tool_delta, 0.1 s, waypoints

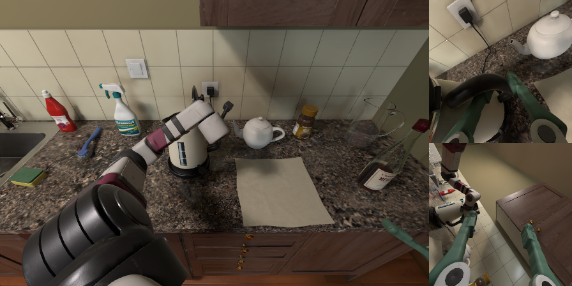R 367 308 158, -71 -48 51, 64 -75 18, 87. L 12 419 549, 6 61 79, 97 14 -18, 26. Camera 595, 0 66 75, 100 0 0

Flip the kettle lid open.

R503501497500500500500 L501499494503499505475
